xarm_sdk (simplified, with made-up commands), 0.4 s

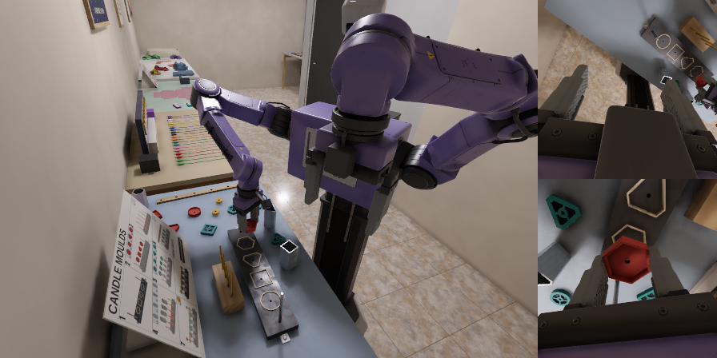R 348 -148 122, 0 0 -100, 100 7 0, 50. L 505 216 469, 0 0 -100, 0 -100 0, 94. Base. Camera 826 343 718, -65 -55 -52, -66 75 3
right.set_servo_cartesian([348.1, -148.1, 122.1, -179.9, 0.1, 94.3])
right.set_gripper_position(456)
left.set_servo_cartesian([504.9, 215.9, 468.9, -180.0, 0.0, 0.0])
left.set_gripper_position(850)
base.move(0.0, 0.0, 0.0)

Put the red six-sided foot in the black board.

right.set_servo_cartesian([349.0, -154.7, 102.7, -179.9, 0.1, 93.8])
right.set_gripper_position(403)
left.set_servo_cartesian([504.6, 216.1, 469.0, -180.0, 0.0, 0.0])
